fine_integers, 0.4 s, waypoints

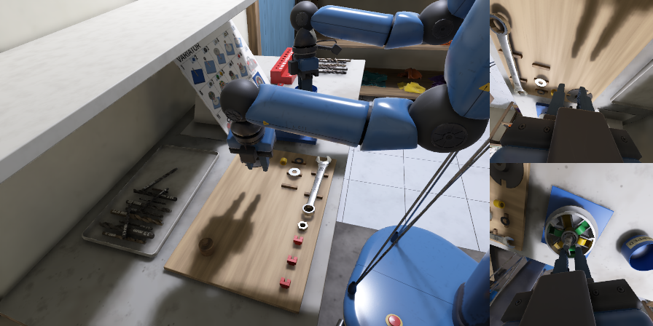R 501 -92 107, -9 9 -99, 68 -72 -12, 16. L 483 218 82, 10 -33 -94, 96 28 0, 27. Base. Camera 164 693 544, 47 -62 -62, -84 -54 -9
50138,-9226,10748,-28136,-11119,720,1628,48301,21836,8248,16998,22729,-3007,2679,0,0,0

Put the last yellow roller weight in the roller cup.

49207,-3627,13242,-29053,-9574,569,1628,48803,24696,9176,17485,23397,-2280,2679,-7,6,1
